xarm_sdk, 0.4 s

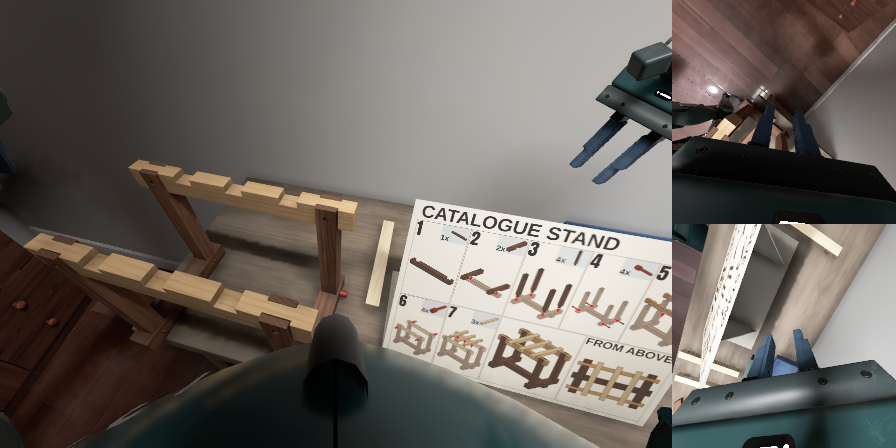R 439 -375 1106, 1 19 -98, 91 41 9, 27. L 399 444 1128, -6 25 -97, 97 25 0, 26. Base. Head 0 48. Camera 108 0 1350, 67 0 -74, 0 -100 0
right.set_servo_cartesian([439.2, -375.0, 1105.6, 174.5, -9.8, 115.2])
right.set_gripper_position(207)
left.set_servo_cartesian([398.9, 444.1, 1127.9, 179.8, -15.0, 104.6])
left.set_gripper_position(204)
base.move(0.0, 0.0, 0.0)
head.move(-0.1, 47.9)

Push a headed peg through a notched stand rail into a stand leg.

right.set_servo_cartesian([436.7, -378.8, 1098.3, 183.2, -17.6, 82.6])
left.set_servo_cartesian([399.0, 444.2, 1127.9, 179.8, -15.0, 104.6])
base.move(-0.2, -0.2, 0.0)
head.move(-0.2, 47.8)
